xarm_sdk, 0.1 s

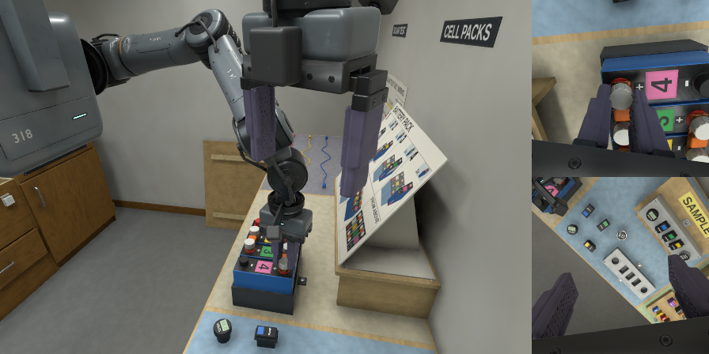R 603 -217 453, 2 6 -100, 85 -53 -2, 94. L 559 -4 131, 0 0 -100, -96 27 0, 22. Base. Camera 621 -468 563, -19 87 -45, 98 20 -2
right.set_servo_cartesian([603.4, -217.1, 452.8, -179.1, -3.5, 58.2])
right.set_gripper_position(850)
left.set_servo_cartesian([558.7, -4.0, 131.0, 179.8, 0.2, -105.7])
left.set_gripper_position(201)
base.move(0.0, 0.0, 0.0)

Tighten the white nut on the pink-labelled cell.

right.set_servo_cartesian([603.6, -217.3, 452.9, -179.1, -3.4, 58.2])
left.set_servo_cartesian([559.8, -5.8, 131.2, 180.3, -0.1, -134.2])
left.set_gripper_position(337)
base.move(0.0, 0.2, 0.0)
